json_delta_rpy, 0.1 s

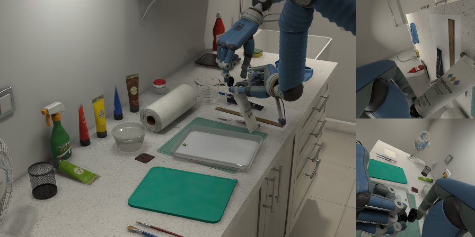R 772 -18 213, 1 9 -100, 42 90 9, 40, tips 27 29 198, 27 121 200, 11 70 119, -18 64 107. L 738 30 188, 96 -8 -26, 8 100 0, 18, tips 28 -43 198, 29 -103 199, 11 -72 101, -19 -69 90. Camera 106 1664 938, 43 -78 -45, -88 -47 -2

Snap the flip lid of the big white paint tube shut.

{"right": {"position": {"x": -6.3, "y": 1.0, "z": -0.9}}, "left": {"position": {"x": 0.0, "y": -0.1, "z": 0.0}, "grip": 0.02}}
